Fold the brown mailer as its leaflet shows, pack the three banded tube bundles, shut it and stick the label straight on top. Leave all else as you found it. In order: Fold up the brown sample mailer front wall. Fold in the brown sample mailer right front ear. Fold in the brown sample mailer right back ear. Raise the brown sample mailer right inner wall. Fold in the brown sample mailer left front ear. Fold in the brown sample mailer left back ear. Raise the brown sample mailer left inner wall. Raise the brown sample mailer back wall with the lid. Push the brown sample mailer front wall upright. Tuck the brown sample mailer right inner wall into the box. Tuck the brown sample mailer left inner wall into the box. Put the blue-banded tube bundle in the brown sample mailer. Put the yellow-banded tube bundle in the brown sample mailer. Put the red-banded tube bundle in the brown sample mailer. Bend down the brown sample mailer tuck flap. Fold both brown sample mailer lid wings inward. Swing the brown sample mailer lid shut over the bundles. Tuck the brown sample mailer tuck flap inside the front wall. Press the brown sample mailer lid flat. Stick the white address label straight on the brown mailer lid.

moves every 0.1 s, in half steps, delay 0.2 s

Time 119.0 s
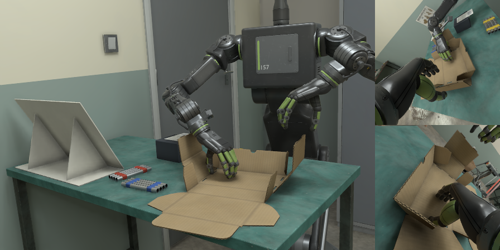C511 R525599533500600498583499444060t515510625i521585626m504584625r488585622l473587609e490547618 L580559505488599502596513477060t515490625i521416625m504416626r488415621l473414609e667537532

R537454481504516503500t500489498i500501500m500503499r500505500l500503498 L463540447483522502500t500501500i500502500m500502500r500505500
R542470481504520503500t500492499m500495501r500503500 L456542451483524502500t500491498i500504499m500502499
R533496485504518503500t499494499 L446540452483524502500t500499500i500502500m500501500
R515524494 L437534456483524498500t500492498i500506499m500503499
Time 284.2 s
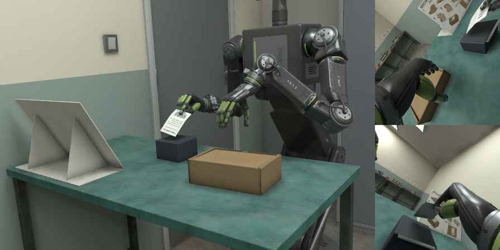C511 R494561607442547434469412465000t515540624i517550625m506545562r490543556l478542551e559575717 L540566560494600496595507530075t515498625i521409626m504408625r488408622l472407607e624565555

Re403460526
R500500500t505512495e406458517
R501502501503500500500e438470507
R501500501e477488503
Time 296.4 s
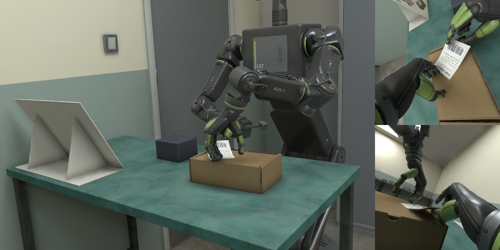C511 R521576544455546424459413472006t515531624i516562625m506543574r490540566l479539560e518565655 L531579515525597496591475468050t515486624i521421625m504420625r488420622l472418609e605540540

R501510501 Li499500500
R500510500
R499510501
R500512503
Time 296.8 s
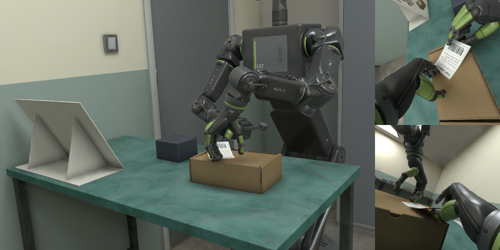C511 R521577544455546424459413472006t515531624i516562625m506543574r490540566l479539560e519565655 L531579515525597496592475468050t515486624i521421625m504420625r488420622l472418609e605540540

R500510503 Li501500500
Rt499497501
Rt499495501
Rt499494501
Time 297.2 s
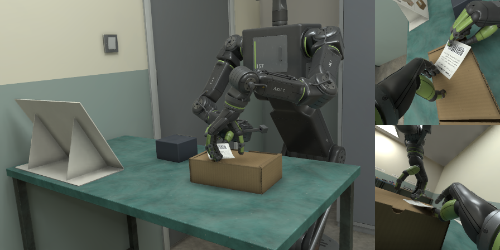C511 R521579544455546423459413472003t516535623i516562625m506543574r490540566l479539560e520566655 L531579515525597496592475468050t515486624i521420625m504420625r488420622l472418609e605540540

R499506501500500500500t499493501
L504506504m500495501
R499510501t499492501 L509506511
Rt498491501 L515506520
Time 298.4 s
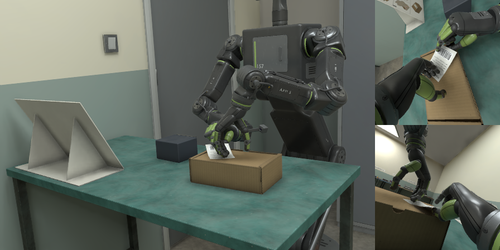C511 R522579544456546423458414472002t515535624i516562625m506543574r490540566l479539560e520566655 L538579524525597496592475469051t515486624i521421625m504420626r488420622l472418609e613546541

L522506526
R499512501t498483502 L520506525
Rt498483502 L516504521
Rt498482502 L512504517
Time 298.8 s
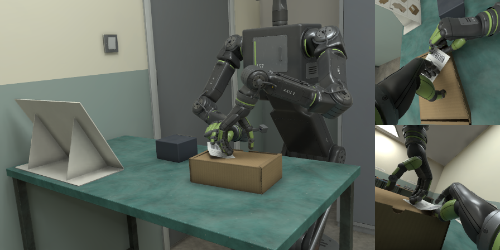C511 R521579544456546423458413472003t515535624i516562625m506543574r490540566l479539560e520566655 L541579529525597496592475469050t515486624i521421625m504421626r488420622l472418609e617549541

Rt498482502 Lm501497500
Rt498481502
Rt498481502
Rt498480502
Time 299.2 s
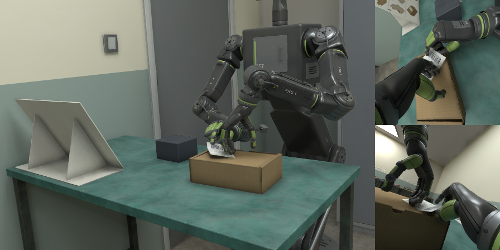C511 R521579544455546423459413472004t515534624i516562625m506543574r490540566l479539560e520566655 L543579531525597496592475469050t515486624i521421625m504421625r488420622l472418609e619550542

hold
R500506503t498480502 L501496501
R500492503t498479502 L501484501
R500478503 L501472501m500498501
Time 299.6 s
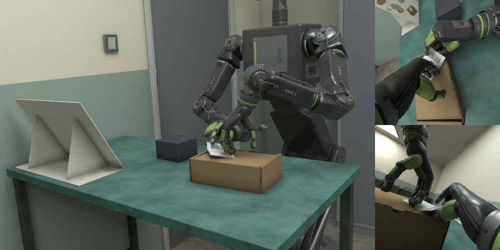C511 R521579543455546423459413472005t515533624i516562625m506543574r490540566l479539560e520566655 L543579531526597496591475468050t515486624i521421625m505420625r488420622l472418609e619550542

R500468506 L501464501m499501500
R497466514t499490501 L508462497m499502500
R494466530t501503500 L521460490m499502499
R492468548t502514499e471492536 L535454481
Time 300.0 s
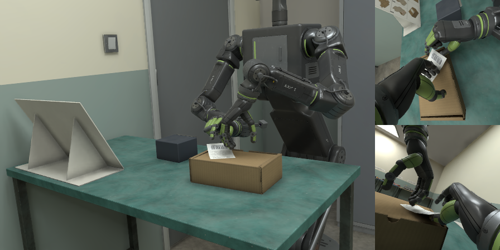C511 R521574544455546424459413471023t513515626i516562625m506543574r490540566l479539560e518565656 L543574531526596496591474468051t515486624i521421625m504419626r488420622l472418609e618549541

R490464562t502516498e466490547 L545446471m500501500e531470474
R487460568t501511499e466490553 L550440468e540456467
R486460570 L553438468e547446462
R487464562t500502500 L548444471e543448469
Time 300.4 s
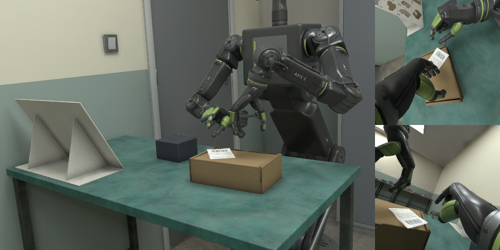C511 R520568553455546423459413472012t515526625i516562625m506543574r490540566l479539560e513564663 L550565526526597496591474468050t515486624i521421625m504420625r488420622l472418609e623544537

R490470551500500500500 L538454475e535456478
R494480535 L527470484e524470487
R498492517 L513486493e511486494
hold
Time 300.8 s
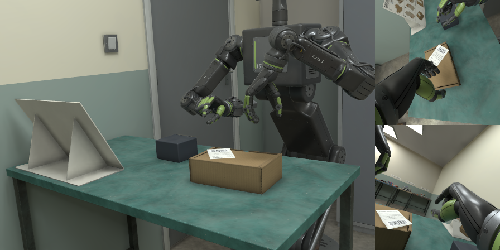C511 R517559567455546423459413472007t515531625i516562625m506543574r490540566l479539560e507561675 L561552519526597496591474468050t515486624i521421625m504421626r488420622l472418609e632533530

R499498501
hold
R504504498500496500500t500495500i500505500 L497506503
R514516491504490501500 L490524499499500501500
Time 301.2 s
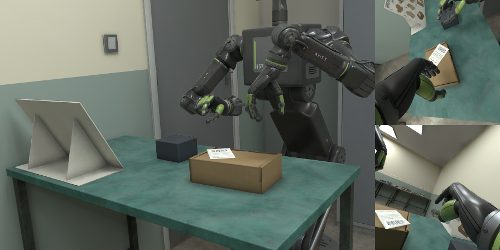C511 R516559568455546424459413472007t515531625i516562625m506543574r490540566l479539560e506561676 L562552518526596497591474468050t515486624i521421625m504421626r488420622l472418609e634531529

R522528480507484504500 L483542495496502501500
R531536471507478504500i499502500 L476556491494502503500
R532540470507474507500 L471564489494502503500
R533540471509472508500 L470566491490504502500
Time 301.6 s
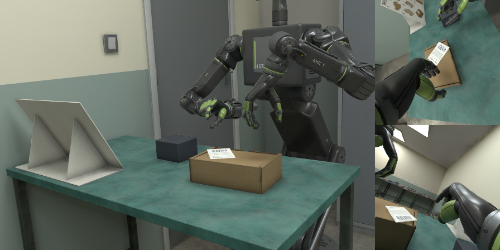C511 R519563565460548422462414466014t515526625i516567625m506543574r490540566l479539560e506560676 L560557517525597495591474468050t515486624i521421625m504421626r488420622l472418609e633533530

R533540474509472508500e491488483 L473558493489504503500
R533540474506472508500e492488479 L482546496492502503500
R531536471506476508500 L490534499494502503500
R523532473506482508500 L496526502
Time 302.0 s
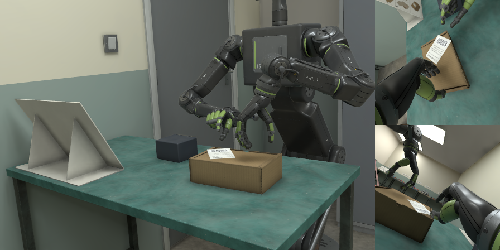C511 R528573557475551418477415453014t515526625i515568625m506543574r490540566l479539560e505559673 L553573514523597488591474468050t515486624i521421625m504421626r488420622l472418609e630538532

R518526476503486506500 L500516503
R512520481501490504500
R507512490501494504500 L500498503
R503504497
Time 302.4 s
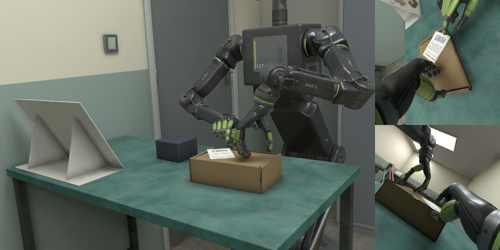C511 R533581551483553417488415448014t515526625i515568625m506543574r490540566l479539560e505559668 L552578514522597487591474467050t515486624i521421625m504421626r488420622l472418609e630541534

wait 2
R500496503
L500500503
L500504503
R500498503 L500506503
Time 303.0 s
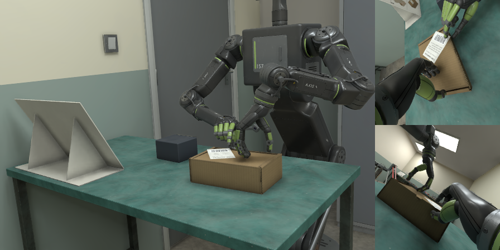C511 R534582549484553417490415448014t515526625i515568625m506543574r490540566l479539560e506559666 L552578514522597487591474467050t515486624i521421625m504421626r488420622l472418609e631541534

L500506503
L501504501499500499500
hold
Li499499500
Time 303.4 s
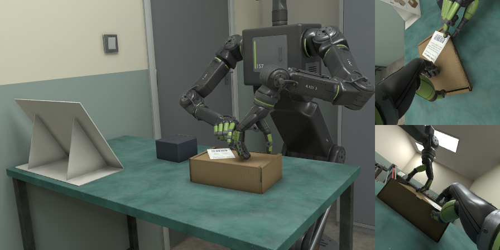C511 R534582550483553417490415448014t515526625i515568625m506543574r490540566l479539560e506559666 L552579514522597487591475467050t515486624i521422625m504421626r488420622l472418609e631541534

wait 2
R499498499 L501504501
R496498493 L501506501i500498501
R494498492
R496498493
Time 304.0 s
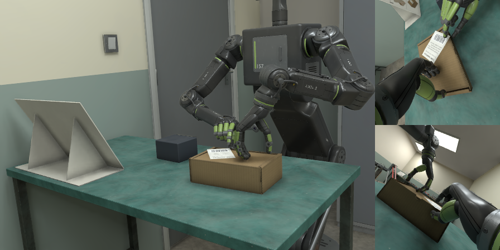C511 R533582549483553417490415448014t515526625i515568625m506543574r490540566l479539560e506559666 L552579514522597486591475467049t515486624i521422625m504421626r488420622l472418609e630541534

R501498501 Li500496501
R500498503
hold
Li499495500
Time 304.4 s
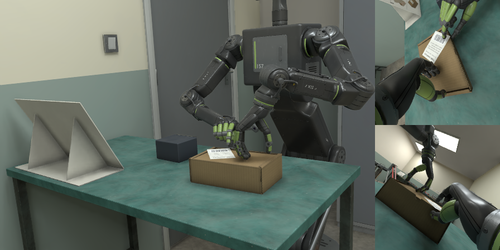C511 R533582548483553417490415447015t515526625i515568625m506543574r490540566l479539560e506559665 L551579514522597486591475467049t515486624i521423626m504421626r488420622l472418609e630541534

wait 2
Li500494500
R500496500
hold
R500494500 Li500494501
hold
R499496501 Li500493501
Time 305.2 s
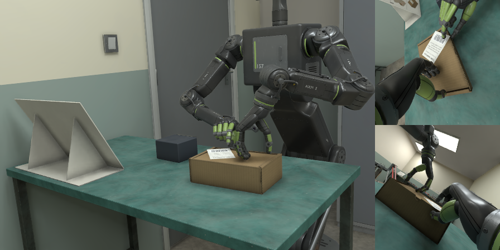C511 R533582548483553417490415447015t515525625i515568625m506543574r490540566l479539560e506559665 L552579514522597487591475467049t515486624i521422625m504421626r488420622l472418609e630541534

R499496501
Li500493500
Rt499502499
Li500493500
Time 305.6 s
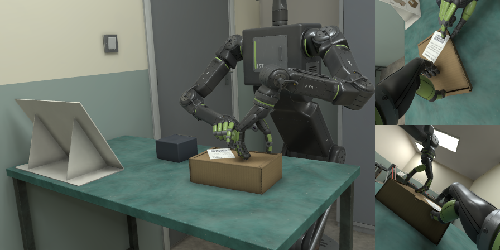C511 R533581548483553417490415448015t515525625i515568625m506543574r490540566l479539560e506558665 L552579514522597487591475467050t515486624i521422626m504421626r488420622l472418609e630541534

hold
hold
R499498499 Li500492501
Rt499502500
hold
Li500492500
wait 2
L503506503
R500494500t499503500
R499492501 Li500492500
R499490501
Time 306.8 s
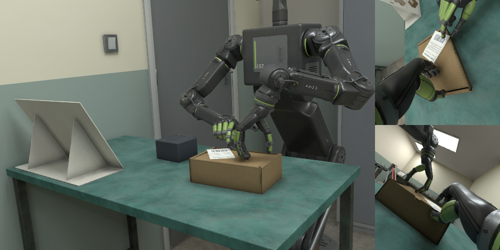C511 R533581548484554417490416447015t515525624i515568625m506543574r490540566l479539560e506558665 L552579514522597486591475467050t515486624i521421625m504421626r488420622l472418609e630541534

R499488501
R500486500
R500488500t499504499
R499488501
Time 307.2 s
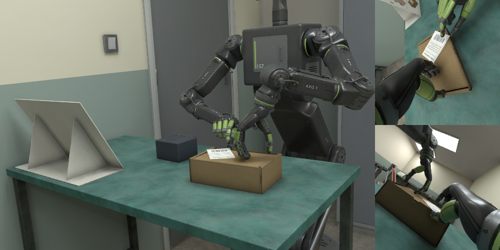C511 R533579548484553417490416447016t515525625i515568625m506543574r490540566l479539560e505558666 L552579514522597486591475467050t515486624i521420625m504421626r488420622l472418609e631541534

R497488500
R497490497 L500506503i500493501
R497492497
R499492499 Li501494501
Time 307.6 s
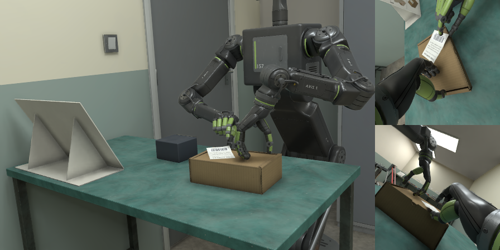C511 R533577548483553417490416447016t515525625i515568625m506543574r490540566l479539560e505557666 L552579514522597486591475467050t515486624i521420625m504421626r488420622l472418609e631541534

hold
Rt501499500
hold
Rt501498500 L503506503i500493500
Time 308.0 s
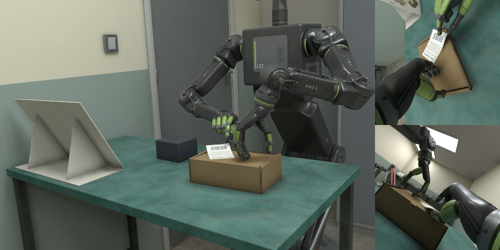C511 R532576547483553417490415448012t514528624i515568625m506543574r490540566l479539560e504557665 L552579514522597486591475467050t515486624i521421626m504421626r488420622l472418609e630541534

hold
hold
hold
hold
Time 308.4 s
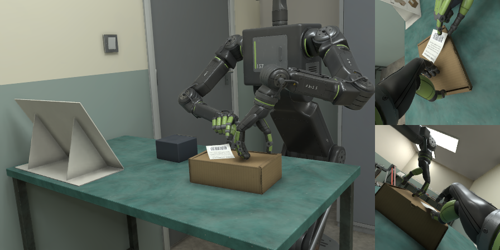C511 R532576547483553417490415448014t515526624i515568625m506543574r490540566l479539560e504557665 L552579514522597486591475467050t515486624i521420626m504421626r488420622l472418609e631541534

Li500494500
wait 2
R499498501
R496498499 Li500495500
R493498496
R493498496
R493498496 L502504504
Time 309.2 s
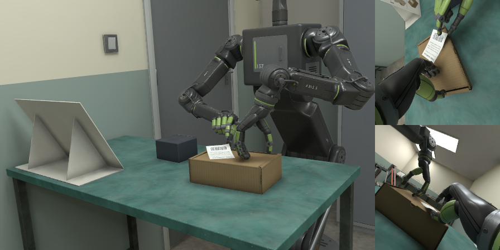C511 R532576547483553417490415448014t515526624i515568625m506543574r490540566l479539560e504557665 L552579514522597486591475467050t515486624i521420625m504421626r488420622l472418609e631541534

R494496497 Li501495500
L502506504
hold
Li501496501
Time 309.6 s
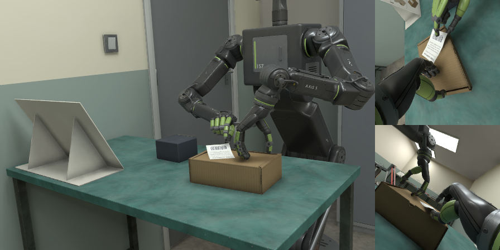C511 R531576546483553417490415448014t515526624i515568625m506543574r490540566l479539560e504557665 L552579514522597486591475467050t515486624i521420625m504421626r488420622l472418609e631541534

hold
hold
R496498499499498499500
R493496496499496499500 Li500495501
R489496492499496501500
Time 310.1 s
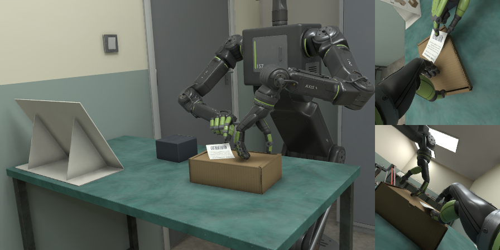C511 R531576546483553417490415448014t515526624i515568625m506543574r490540566l479539560e504556665 L552579514522597486591475468050t515486624i521421625m504421626r488420622l472418609e631541534

R486494492497496500500e491488495
R486494495497494500500
R484496496497494500500 L503508503i501495500
R483496498497496500500
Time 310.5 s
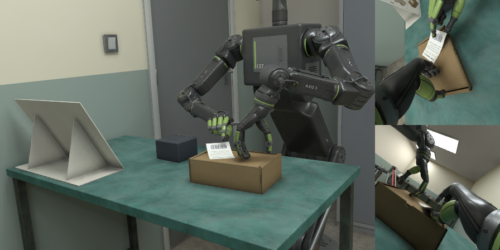C511 R528575544486552416491415449014t515526624i515568625m506543574r490540566l479539560e503555664 L552579514522597486591475468050t515486624i521421626m504421626r488420622l472418609e631541534

R483494498497496500500 L503506503
R486494500497496500500
R489496500497496500500
hold
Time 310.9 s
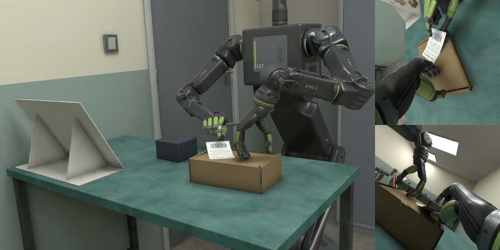C511 R525575543489551415493414450014t515526624i515568625m506543574r490540566l479539560e502553664 L552579514522597486591475468050t515486624i521421626m504421626r488420622l472418609e631541534

hold
R500498503
hold
Rt500504500i500496500
hold
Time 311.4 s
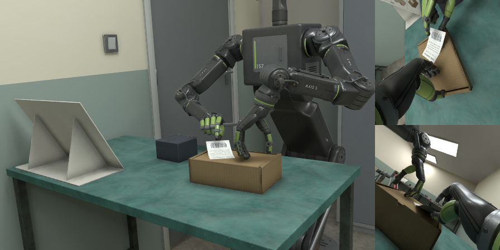C511 R523574543491550414495413451014t515526624i515568625m506543574r490540566l479539560e501553665 L552579514522597486591475468050t515486624i521421626m504421626r488420622l472418609e631541534

R500500503t500504500i500496500 Li500495500
Rt500503500i501495500
R501502504t500503500
R501502504t500503500i501495500 L503506503
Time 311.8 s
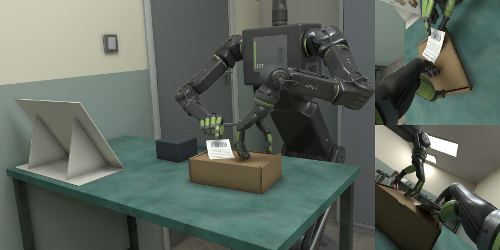C511 R523574543491550414494413451008t515530624i515564625m506543574r490540566l479539560e501553665 L552579514522597486591475468050t515486624i521421625m504421626r488420622l472418609e631541534

R501502504t500503500i500496500
R500502503t500503500i500496500
R500502503t499503500i500495500
R500500503t499504500i500495500
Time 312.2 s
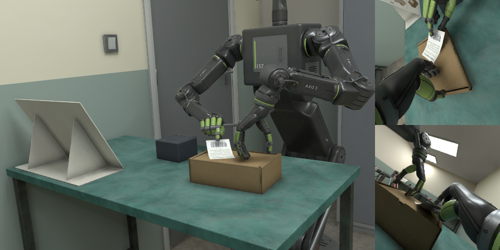C511 R523575543491550414494413451002t515534624i516558625m506543574r490540566l479539560e501553665 L552579514522597486591475468050t515486624i521420625m504421626r488420622l472418609e631541534

R502500504t500504500i501495500
R502502504t500504500 Li501496500
Rt500504500
Rt500504500
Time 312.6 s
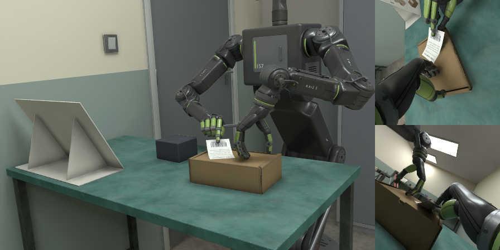C511 R523576544491550414494413451000t515538624i516553626m506543574r490540566l479539560e501553665 L552579514522597486591475468050t515486624i521420625m504421626r488420622l472418609e631541534

Rt500502500i500496499
Rt501506498i501490497m500500499r500500499l500500499
R499498501t501512495i502485494m500500497r500500497l501500497
Rt502514494i503484494
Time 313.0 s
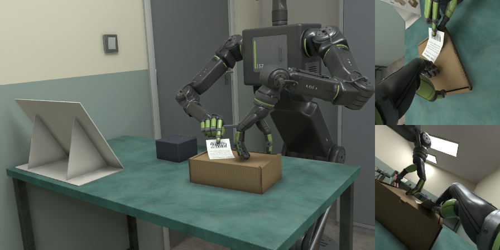C511 R524576544491550414494413451000t515539625i516552626m506543574r490540566l479539560e501554665 L552579514522597486591475468050t515486624i521420625m504421626r488420622l472418609e631541534

Rt502515494m500500497r500500497l501501497
Rm500500497r500500497l501500497 L502508504i500496501
Rm500500497r500500497l500500498
Rt500515494m500500497r500500497l500500498 L503506503
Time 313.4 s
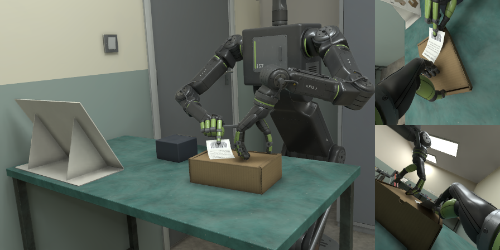C511 R523576544491550414494413451000t516540624i520550625m506543570r490540562l479539556e501554665 L552579514522597486591475468050t515486624i521420625m504421626r488420622l472418609e631541534

Rm500500497r500500497l500500498
R501496501m500500497l500501498
R503490500
R503488500t501515494m500501497r499501499l500501499
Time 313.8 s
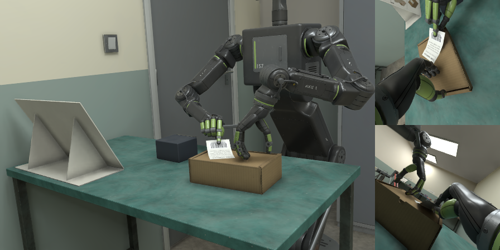C511 R523576544491550414494413451000t516540624i520549625m506543566r491540559l479539553e501554665 L551579514522597486591475467050t515486624i521421625m504421626r488420622l472418609e631541534

R503488500
R501486499
R499486499t501514495m500501499r500501499l500501499
R500488497 Li501495501
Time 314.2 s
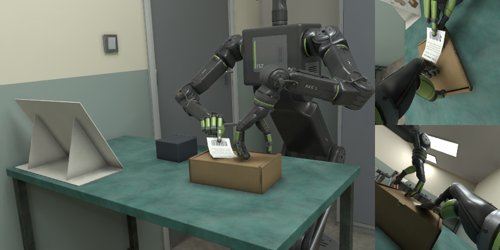C511 R524574543491550414494413451000t516540624i520549625m506544563r490541557l479540552e501553665 L552579514522597486591475467050t515486624i521421625m504421626r488420622l472418609e631541534

R500488497
R500486497t502515495r500502499
R500486497 Li500494500
R500488497
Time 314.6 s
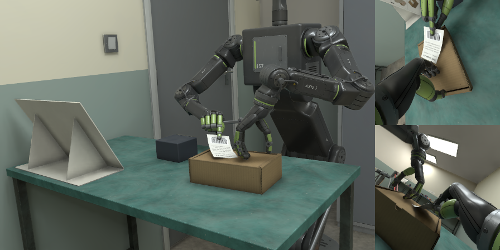C511 R524572542491550414494413451000t516540624i520549625m506545562r490541557l478541551e501552665 L552579514522597486591475468050t515486624i521421626m504421626r488420622l472418609e631541534

R500488497t503516494
R500488497 L503506503
R501488496
R501488496
